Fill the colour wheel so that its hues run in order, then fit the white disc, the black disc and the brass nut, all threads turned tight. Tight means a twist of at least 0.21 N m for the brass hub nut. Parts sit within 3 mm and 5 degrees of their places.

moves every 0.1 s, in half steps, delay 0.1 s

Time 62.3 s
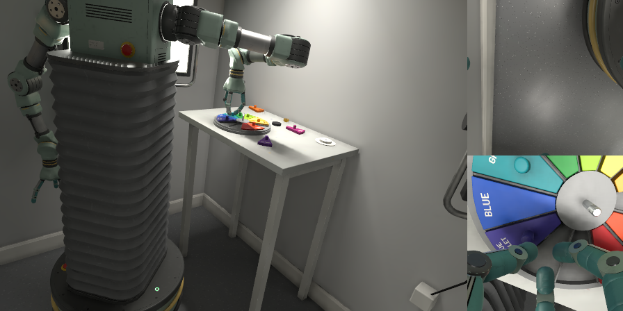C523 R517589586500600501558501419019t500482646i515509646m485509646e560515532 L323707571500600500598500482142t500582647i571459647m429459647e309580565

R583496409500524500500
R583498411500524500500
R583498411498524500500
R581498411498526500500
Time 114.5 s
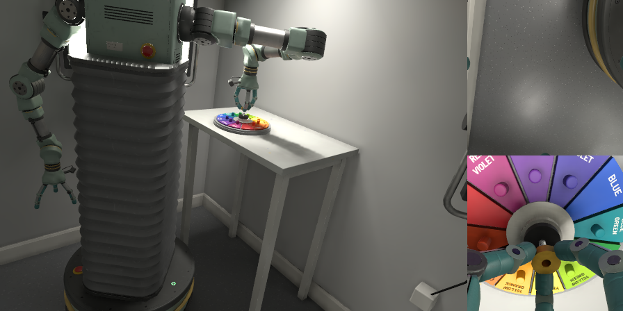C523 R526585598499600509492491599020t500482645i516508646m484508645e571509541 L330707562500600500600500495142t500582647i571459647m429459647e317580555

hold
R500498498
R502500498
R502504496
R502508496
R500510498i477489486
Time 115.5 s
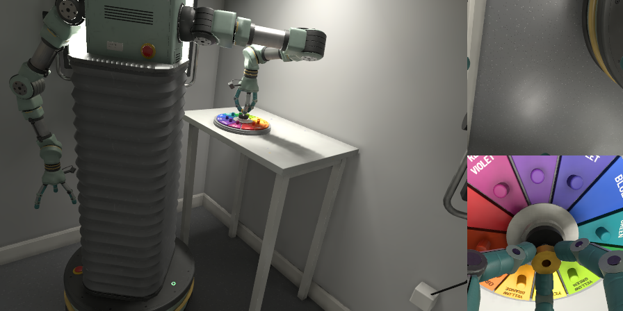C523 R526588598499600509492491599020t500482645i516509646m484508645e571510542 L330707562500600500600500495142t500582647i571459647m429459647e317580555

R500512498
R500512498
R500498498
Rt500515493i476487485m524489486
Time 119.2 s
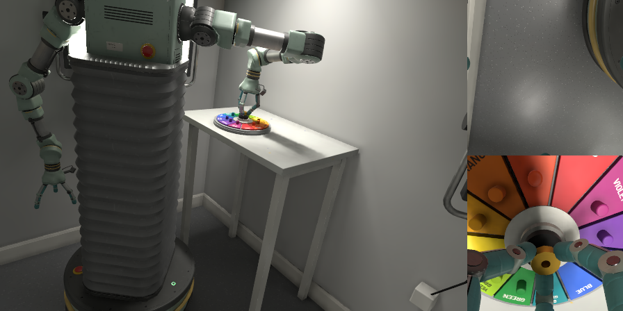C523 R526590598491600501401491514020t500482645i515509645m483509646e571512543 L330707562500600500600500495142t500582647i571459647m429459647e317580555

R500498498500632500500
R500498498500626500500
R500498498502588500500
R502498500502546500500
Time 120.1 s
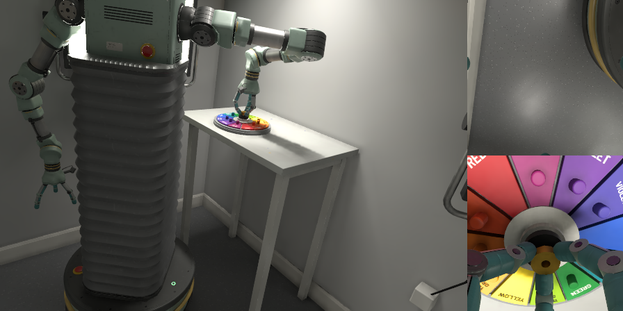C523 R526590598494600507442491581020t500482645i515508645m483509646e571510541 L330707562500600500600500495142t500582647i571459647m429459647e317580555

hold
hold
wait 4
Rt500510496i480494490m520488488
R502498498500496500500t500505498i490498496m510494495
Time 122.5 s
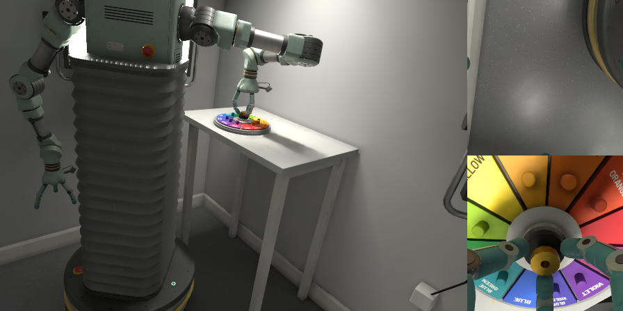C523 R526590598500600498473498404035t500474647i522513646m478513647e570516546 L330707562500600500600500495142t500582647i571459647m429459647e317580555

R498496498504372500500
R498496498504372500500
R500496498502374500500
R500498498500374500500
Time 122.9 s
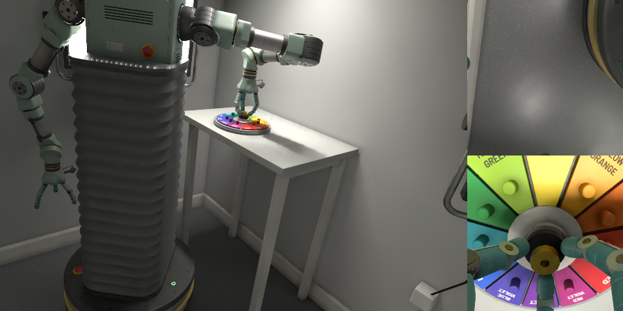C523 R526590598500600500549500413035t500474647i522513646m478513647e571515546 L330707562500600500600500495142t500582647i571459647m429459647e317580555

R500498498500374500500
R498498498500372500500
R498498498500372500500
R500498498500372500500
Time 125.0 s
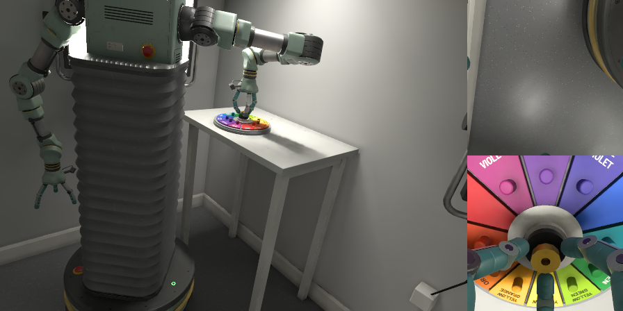C523 R526590598500600500483500599034t500475647i522513646m478513647e571514546 L330707562500600500600500495142t500582647i571459647m429459647e317580555

R498498498500518500500t500505500i496498500m504497500
R500498498500528500500t500504500i496498500m504497500
R500498498500548500500t500503499i496498499m504498499
R500498498500568500500t500509496i490494495m511494495
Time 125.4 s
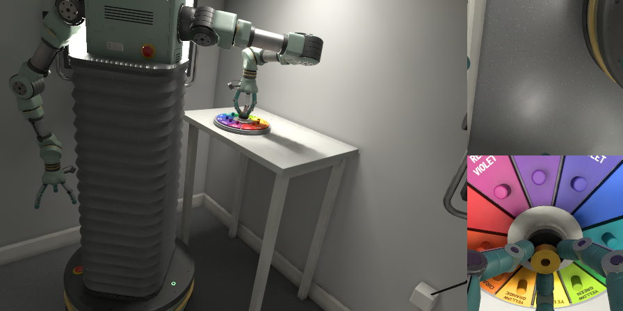C523 R526590598500600500499500600024t500480647i518510647m483510647e571515546 L330707562500600500600500495142t500582647i571459647m429459647e317580555

R500498498500592500500t500512494i485492492m515492492
R498498500502612500500t500511495i486493493m512493493
R498496500502624500500t500510496e500496504
R498496500502630500500
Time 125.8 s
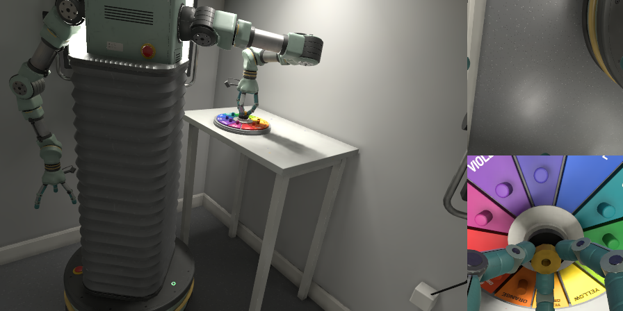C523 R526590598500600500558500581021t500481646i517509646m485508646e571515546 L330707562500600500600500495142t500582647i571459647m429459647e317580555

R500496500500630500500t500511495i485492492m513493493
R500496500500630500500
R500496500500630500500i486492493
R500496500502630498500m513494494
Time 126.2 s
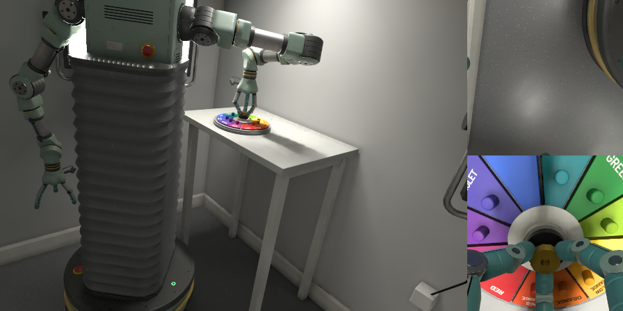C523 R526590598500600500599500516021t500481646i517509646m484508646e571514546 L330707562500600500600500495142t500582647i571459647m429459647e317580555

R500496500502630498500
R500496500502630500500
R500496500502630500500
R502496500500630500500i488492493
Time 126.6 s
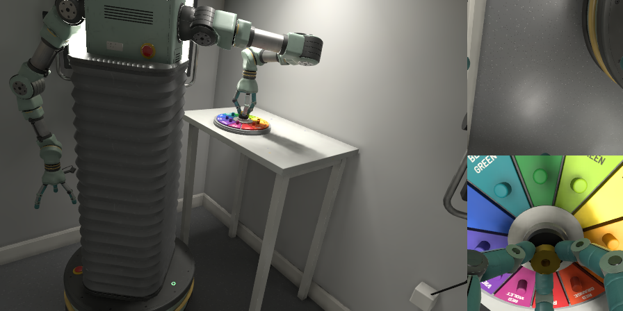C523 R526590598500600500581500441021t500481646i516509646m484508646e571515546 L330707562500600500600500495142t500582647i571459647m429459647e317580555

R502496500500630500500
R502496500500630500500
R502496500502630500500t500510496i488492494m512495494
R502496498502630498500
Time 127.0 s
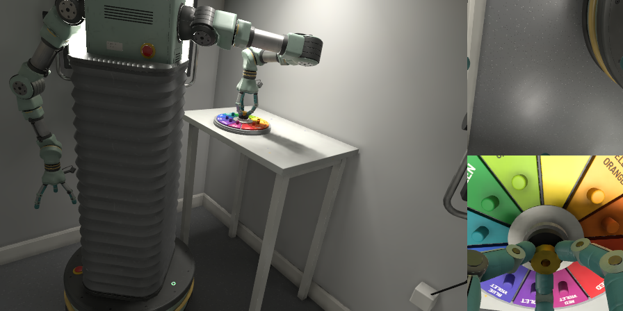C523 R526590598500600500515500401021t500481646i517509646m484509646e571515546 L330707562500600500600500495142t500582647i571459647m429459647e317580555

R502496498502630498500
R502498498500630500500
R502498498500630500500t500509496i489493494
R502498498500630500500m511495495
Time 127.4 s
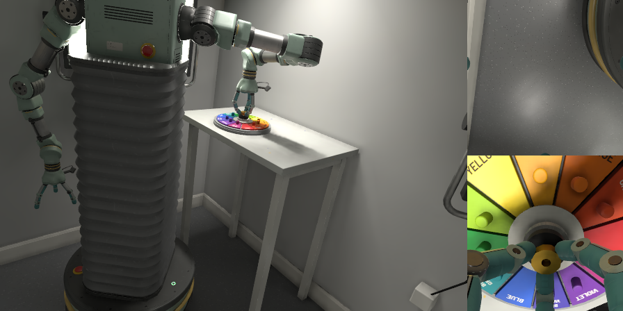C523 R526590598500600500441500419021t500482646i517510646m484509646e570516546 L330707562500600500600500495142t500582647i571459647m429459647e317580555

R502496496500630500500t500508496m510495495
R502496496500630500500i490493494
R500496496500630500500
R500498496500630500500e500498504
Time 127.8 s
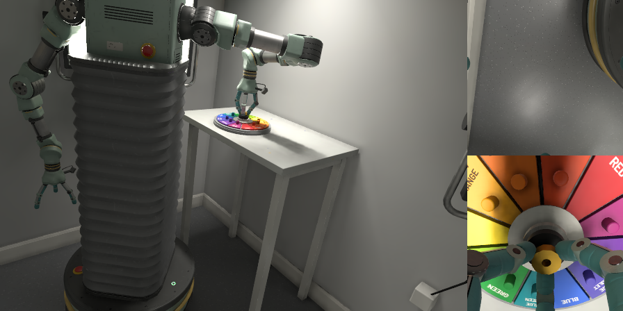C523 R526590598500600500401500485021t500482646i517510646m484509646e570516546 L330707562500600500600500495142t500582647i571459647m429459647e317580555

R500496496500630500500t500509496i488492493m511493494
R500496496500630500500t500510496i486491493m512493494
R498496496500630500500t500510495i485491492m513492493
R498496498500624500500
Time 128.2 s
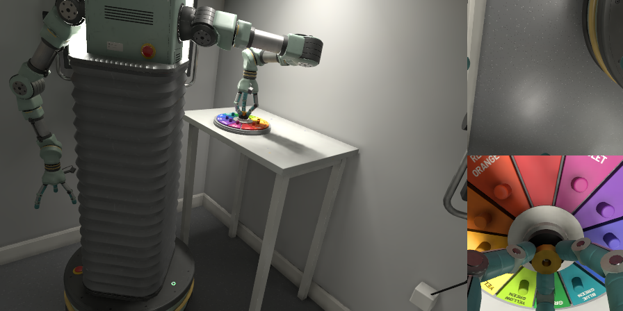C523 R526590598500600500420500560021t500482646i517510646m485509646e571516546 L330707562500600500600500495142t500582647i571459647m429459647e317580555

R498496498500586500500
R498496498500544500500
hold
hold
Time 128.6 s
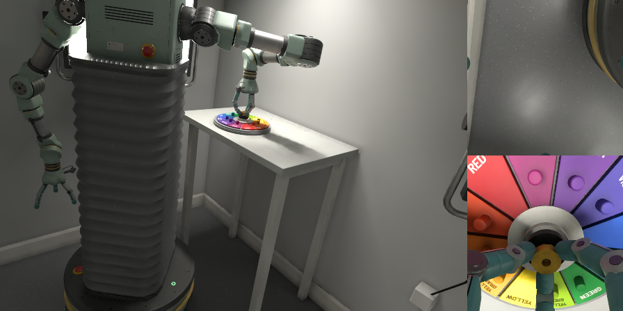C523 R526590598500600500448500586021t500482646i517509646m485509646e570516546 L330707562500600500600500495142t500582647i571459647m429459647e317580555

Rt500511495m513493493
Ri485491492
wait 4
R496494498502498500500t500506498i492495497m507496497
R496494498502492500500t500501500i499500500m501500500
R498496498500484500500t500499500i501501500m499501500
R498496498500472500500t500498500i503501500m498502500
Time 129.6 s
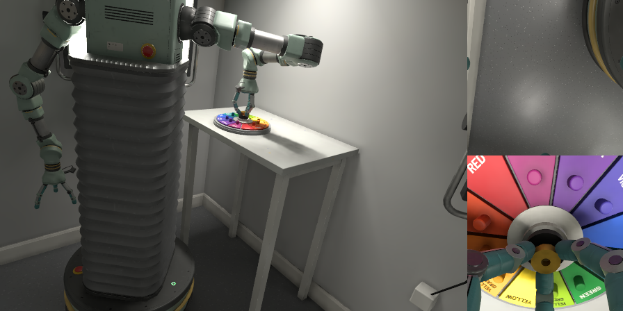C523 R526590598500600500446500584023t500480646i518510646m483509646e571516546 L330707562500600500600500495142t500582647i571459647m429459647e317580555

R498496498500454500500t500497499i504502499m497502499
R498496498500432500500t500497500
R498498498500408500500i501501500
R500498498500388498500t500498500i501501500m498502500
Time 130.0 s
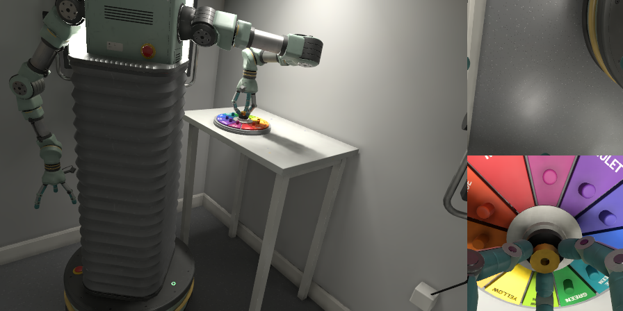C523 R526590598500600500423500564030t500477646i521512645m481511646e570516546 L330707562500600500600500495142t500582647i571459647m429459647e317580555

R500498498500376498500t500498500i501501501m498502501
R500498498500372500500t500498500m498502501
R498498498500372500500m498501501
R498498498500372500500
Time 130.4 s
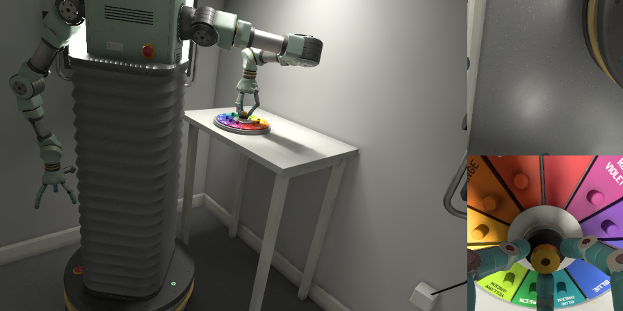C523 R526590598500600500400500495034t500475646i522513646m479512646e571516546 L330707562500600500600500495142t500582647i571459647m429459647e317580555

R498496498500372500500
R498496498500372500500
R500498498500372500500
R500498498500372498500
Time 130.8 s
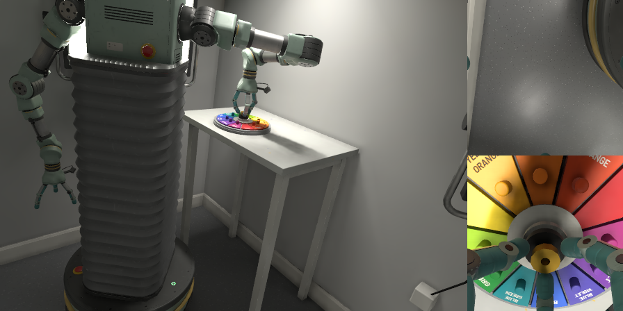C523 R526590598500600500440500420035t500475646i522513646m478513647e571515546 L330707562500600500600500495142t500582647i571459647m429459647e317580555

R500498498500372498500
R498498498500372500500
R498498498500372500500
R498498498500374500500
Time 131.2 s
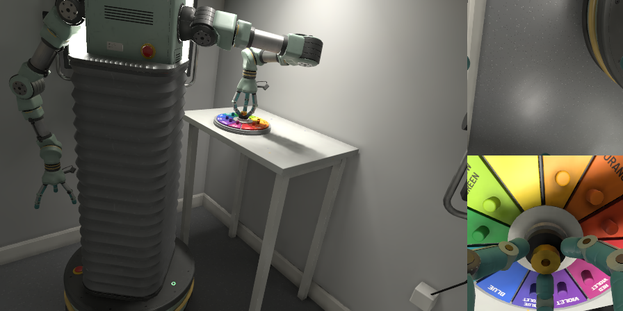C523 R526590598500600500504500400035t500475646i522513646m478513647e571515546 L330707562500600500600500495142t500582647i571459647m429459647e317580555

R500496498500372500500
R500496498500372500500
R500496498500372500500
R498498498500372500500
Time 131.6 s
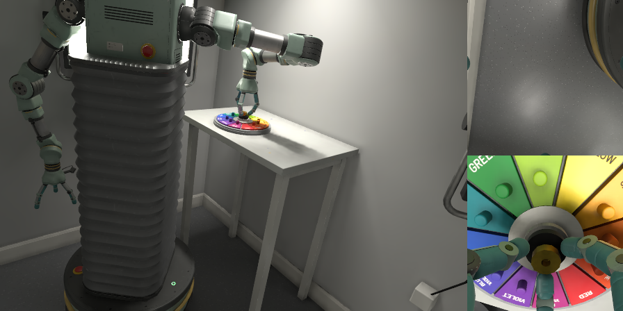C523 R526590598500600500573500432035t500475646i522513646m478513647e571515546 L330707562500600500600500495142t500582647i571459647m429459647e317580555

R498498498500372500500
R498498498500372500500
R500498498500372500500
R500498498500372500500
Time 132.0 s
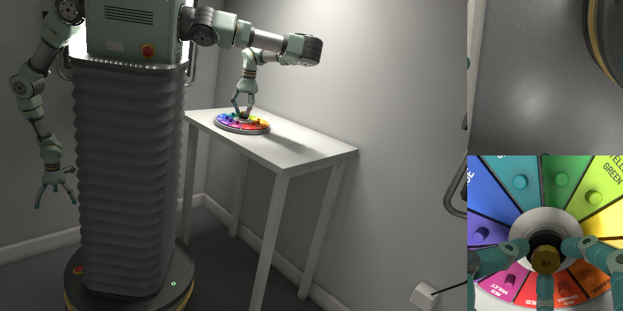C523 R526590598500600500600500503035t500475646i522513646m478513647e571515546 L330707562500600500600500495142t500582647i571459647m429459647e317580555

R500498498500372500500
R498496498500372500500
R498496498500372500500
R498496498500372500500
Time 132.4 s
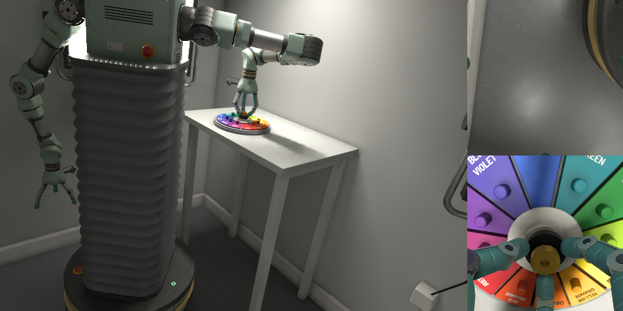C523 R526590598500600500562500579035t500475646i522513646m478513647e571515546 L330707562500600500600500495142t500582647i571459647m429459647e317580555

R500498498500372500500
R500498498500380500500
R500498498500416500500
hold
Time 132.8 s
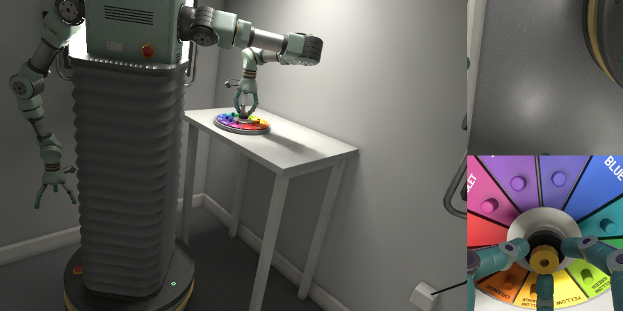C523 R526590598500600500501500600035t500475646i522513646m478513647e571515546 L330707562500600500600500495142t500582647i571459647m429459647e317580555

R500498498500488498500
hold
hold
R498498498500504500500t500503500i497498500m504498500
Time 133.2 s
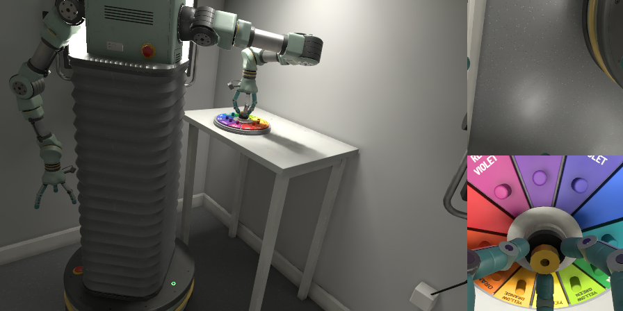C523 R526590598501600500490500600035t500475646i522513646m478513647e571515547 L330707562500600500600500495142t500582647i571459647m429459647e317580555

R498498498500508500500t500504500i496498500
R498496498500516500500i496498500m504497500
R500496498502528500500t500504500i496498500m504498500
R500498498502548500500t500502500i497498499m504498499
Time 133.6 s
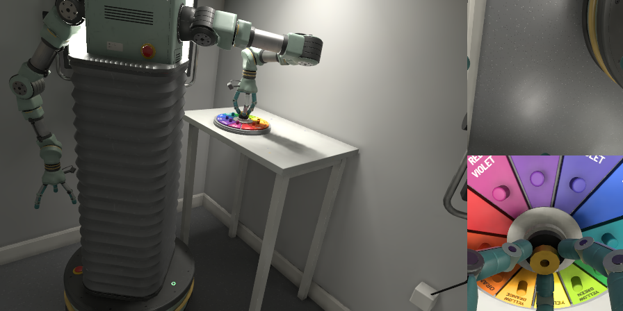C523 R526590598501600500496500600027t500478646i519511646m481511647e571515547 L330707562500600500600500495142t500582647i571459647m429459647e317580555

R500498498500568500500t500509496i488493494m513493493
R498498498500592502500t500511495i486492493m515491492
R498498498500610502500t500509496i488494494m512491493
R498496498502622500500
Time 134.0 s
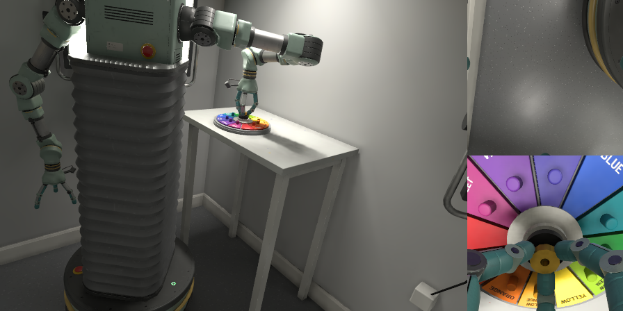C523 R526590598500600500539500592022t500481646i516509646m484510646e571515546 L330707562500600500600500495142t500582647i571459647m429459647e317580555

R498496498500628500500t500509496
R496496498500628500500
R498496498500628500500
R498496498500628500500t500510496i487493494m513491493
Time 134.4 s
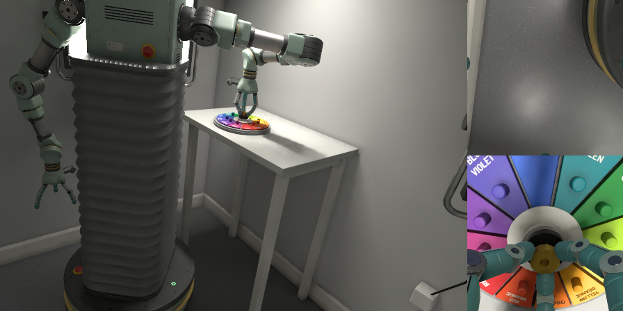C523 R526590598500600500592500539022t500481646i516509646m484510646e571515546 L330707562500600500600500495142t500582647i571459647m429459647e317580555

R498496498502628500500t500511495i485492492m515490492
R498496498502628500500t500509496i488494494m512492494
R498496498500628500500
R498496500500628500500i489494494
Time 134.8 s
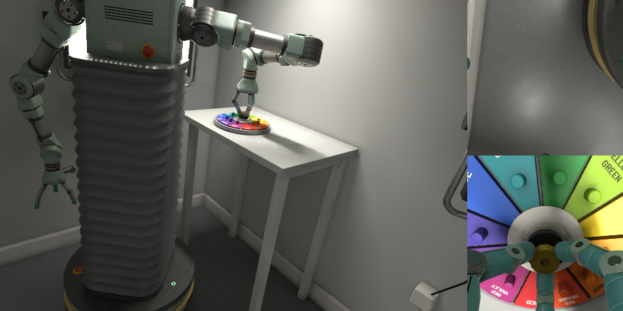C523 R526590598500600500593500463021t500481646i516509646m484510646e571516546 L330707562500600500600500495142t500582647i571459647m429459647e317580555

R498496500500628500500t500508496
R498496500500628500500
R498496498500628500500
R498496498500628500500m511492494
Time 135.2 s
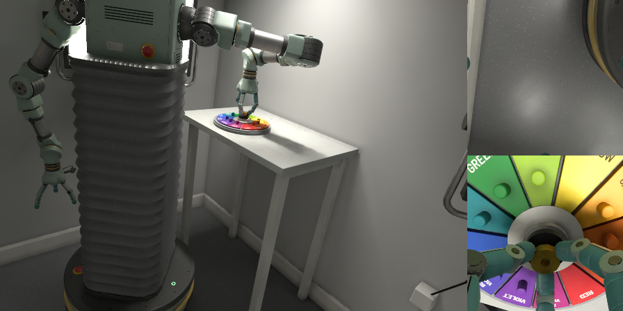C523 R526590598500600500540500408022t500481645i516509646m484510646e570516546 L330707562500600500600500495142t500582647i571459647m429459647e317580555

R498496498500628498500i488494494
R498496498500628498500t500509496
R498496498502628500500m512492494
R500496498502628500500
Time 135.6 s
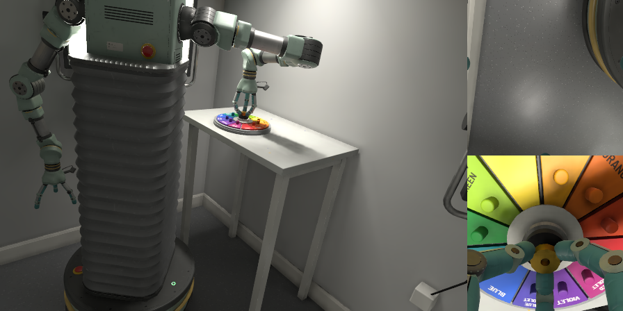C523 R526590598500600500464500407021t500481645i517509646m484509646e570517546 L330707562500600500600500495142t500582647i571459647m429459647e317580555

R500496498502628500500
R500496498500628500500
R498496498500628500500
R498496498500628500500
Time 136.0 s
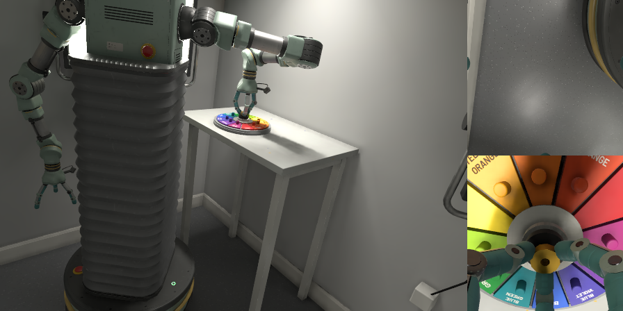C523 R526590598500600500409500459021t500481645i517509646m484509646e570517545 L330707562500600500600500495142t500582647i571459647m429459647e317580555

R498498498500630500500e500500504
R500496498500630500500m511494494
R500496498500628500500
R498496496500628500500
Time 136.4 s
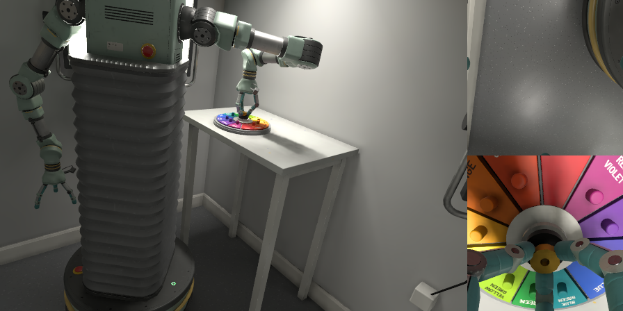C523 R526590598500600500406500535021t500481645i517509646m484509646e570517546 L330707562500600500600500495142t500582647i571459647m429459647e317580555

R498496496500620500500
R498496496500586500500
Ri487493493m513493493
Rt500510496
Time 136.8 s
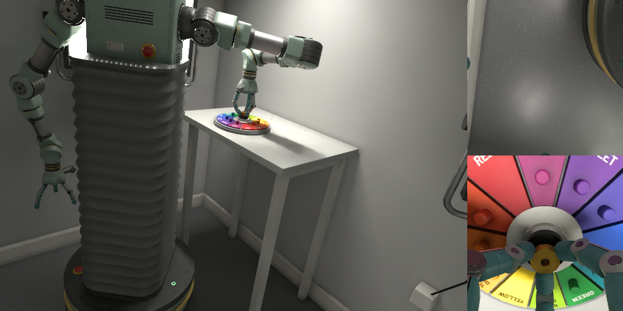C523 R526590598500600500446500584021t500481645i516509646m484509646e570518546 L330707562500600500600500495142t500582647i571459647m429459647e317580555

Rt500511495i485492492m515492492
Rt500513494i483491491m517490491
Rt500511495i486493493m514492493
R498496498500496500500t500503499i495497498m505497498
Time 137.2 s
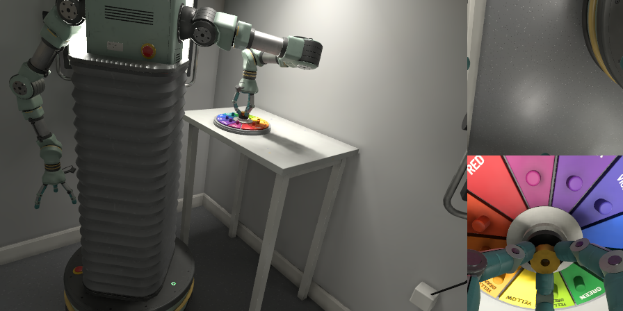C523 R526590598500600500448500586021t500481645i516509645m484509646e570518546 L330707562500600500600500495142t500582647i571459647m429459647e317580555

R498496498500492500500t500499500i501500500m499501500
R498496498500484500500t500497500i502501500m498501500
R498498498500472500500t500497500i503502500m497502500
R498498498500452500500t500497500i503501500
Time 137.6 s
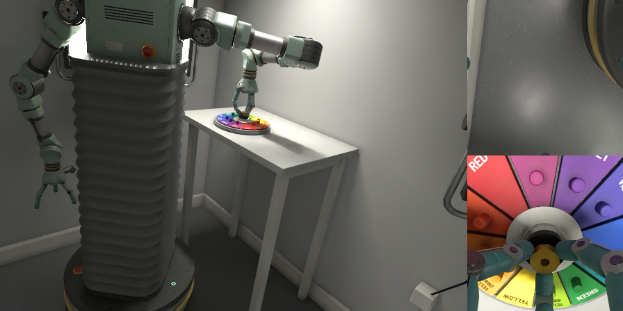C523 R526590598500600500441500581026t500478646i518510646m481510646e570518546 L330707562500600500600500495142t500582647i571459647m429459647e317580555

R498498498502432500500t500499500
R500498498502408500500t500499500i502501500m498502500
R500498498500390500500t500499500
R500498498500378498500t500498500i502502500m498502500
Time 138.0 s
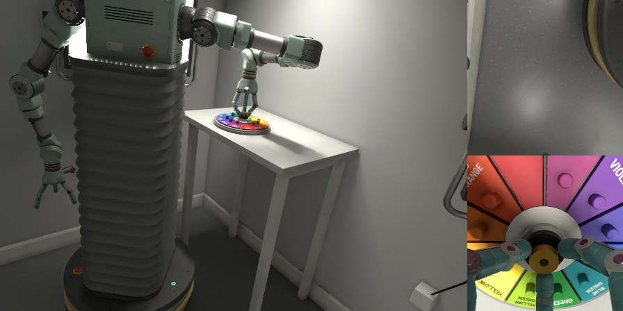C523 R526590598500600500409500542031t500477646i521511646m479512646e570517545 L330707562500600500600500495142t500582647i571459647m429459647e317580555

R500498498500374498500t500498501i502502501
R500496498500372500500
R500496498500372500500
R498498498500372500500
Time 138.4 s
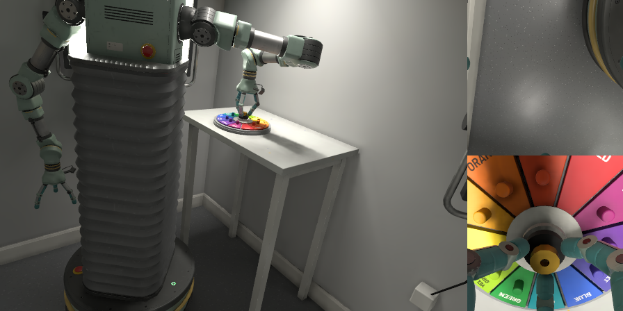C523 R526590598500600500406500467035t500474647i522513647m478513646e570517545 L330707562500600500600500495142t500582647i571459647m429459647e317580555

R498498498500372500500
R498498498500372500500
R500498500500372500500
R500498498500372500500
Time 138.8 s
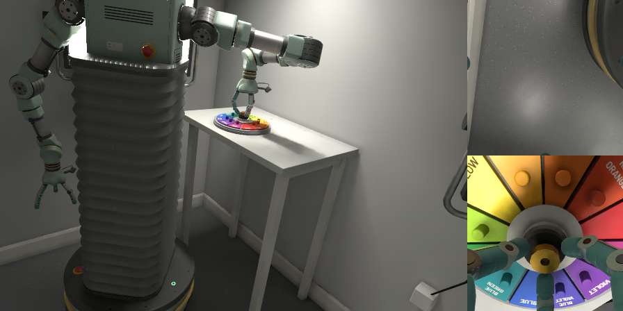C523 R526590598500600500456500410035t500474647i523513647m478513646e570517546 L330707562500600500600500495142t500582647i571459647m429459647e317580555

R500498498500372500500
R500496498502372500500
R500496498502372500500
R498496498500372498500
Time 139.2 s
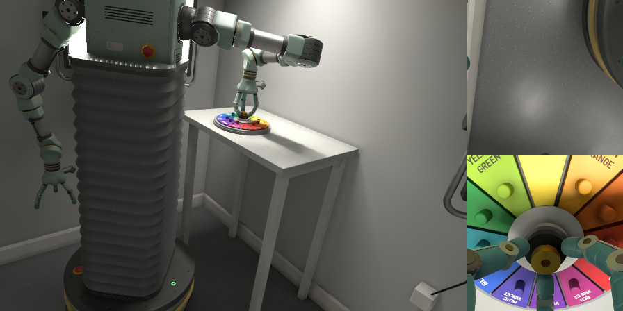C523 R526590598500600500532501405035t500474647i523513647m478513646e571516546 L330707562500600500600500495142t500582647i571459647m429459647e317580555

R498498498500374498500
R498498498500374500500
R500498498500372500500
R500498498500372500500
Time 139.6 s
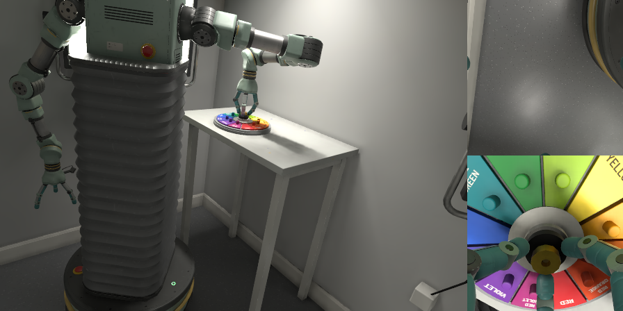C523 R526590598500600500589500455035t500474647i523513647m478513646e571516546 L330707562500600500600500495142t500582647i571459647m429459647e317580555

R500498498500372500500
R500498498500372500500
R500498498500372500500
R498498498500372500500
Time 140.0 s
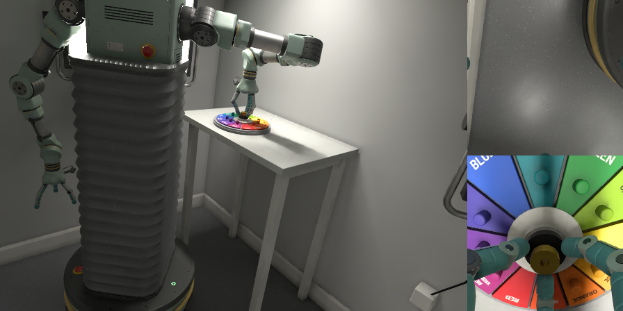C523 R526591598500600500595500531035t500474647i523513647m478513646e571516546 L330707562500600500600500495142t500582647i571459647m429459647e317580555

R498496498500372500500
R498496498502372500500
R500496498502372500500
R500498498500374500500
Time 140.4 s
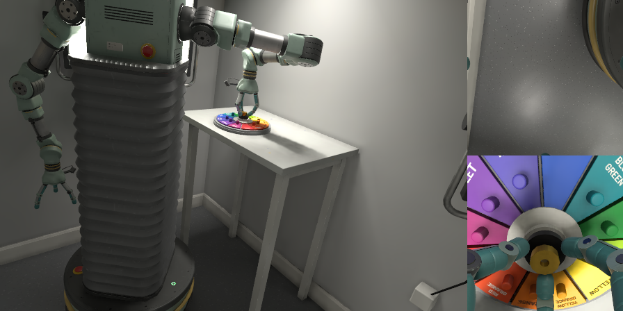C523 R526590598500600501546500589035t500474647i523513647m478513646e571515546 L330707562500600500600500495142t500582647i571459647m429459647e317580555

R500498498500380498500
R498498498500416498500
hold
R498498498500488500500
